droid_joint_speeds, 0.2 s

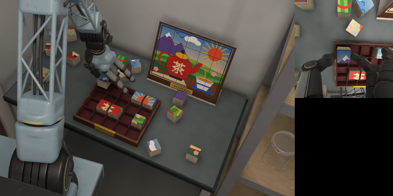R joints -12 32 -6 124 -3 18 109, 624 47 104, 13 -6 -99, -17 -99 3, 40, tips 0 -34 176, 30 113 166, 0 30 178, -30 113 166. Torso joints 573. Base. Camera -281 -322 1242, 60 12 -79, 27 -96 6

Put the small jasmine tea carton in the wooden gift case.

[0.01, 0.12, 0.02, 0.00, 0.00, -0.12, -0.04, 0.83, 0.000, 0.000, 0.000, 0.000, 0.000, 0.000, 0.000, 0.000, 0.000, 0.000, 0.000, 0.000, 0.000, 0.000, 0.000, 0.00]
